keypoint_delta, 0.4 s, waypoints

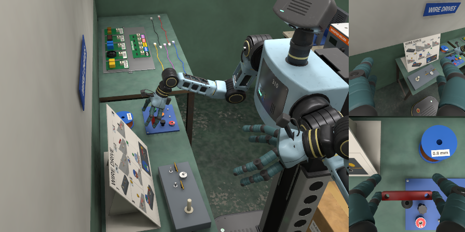R -102 951 1183, -42 90 -7, -19 -1 98, 89, tips 19 -53 131, 19 53 131, -19 54 131, -19 -54 130. L 174 546 545, -81 51 30, 29 -10 95, 112, tips 19 66 131, 19 -66 131, -19 -66 131, -19 66 131. Base. Camera 1056, 1 62 78, 100 -1 0

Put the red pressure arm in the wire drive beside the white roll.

R534487390500500493499502502t500500499i500500500m500493501r500507501 L500500499500500501500500501 B500500500
